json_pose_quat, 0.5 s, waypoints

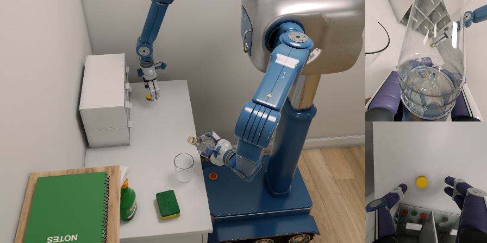R 533 -152 48, -4 3 -100, -34 94 4, 76, tips 0 -48 145, 12 45 147, -12 46 147. L 362 215 106, 54 -80 -26, -45 -54 71, 0, tips 0 6 142, 12 2 142, -12 1 142. Camera 517 1109 1124, -7 -70 -71, -99 10 0
{"right": {"position": [0.533, -0.152, 0.048], "rotation": [0.017, 0.173, -0.985, -0.020], "gripper": 0.076, "thumb": [0.000, -0.048, 0.145], "index": [0.012, 0.045, 0.147], "middle": [-0.012, 0.046, 0.147]}, "left": {"position": [0.362, 0.215, 0.106], "rotation": [0.476, 0.792, -0.058, 0.378], "gripper": 0.000, "thumb": [0.000, 0.006, 0.142], "index": [0.012, 0.002, 0.142], "middle": [-0.012, 0.001, 0.142]}}

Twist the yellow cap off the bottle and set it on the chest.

{"right": {"position": [0.505, -0.086, 0.082], "rotation": [0.117, -0.108, -0.974, -0.161], "gripper": 0.090, "thumb": [0.000, -0.055, 0.145], "index": [0.012, 0.053, 0.146], "middle": [-0.012, 0.054, 0.146]}, "left": {"position": [0.351, 0.210, 0.097], "rotation": [0.498, 0.802, -0.020, 0.329], "thumb": [0.000, -0.021, 0.123], "index": [0.012, 0.020, 0.131], "middle": [-0.012, 0.019, 0.132]}}
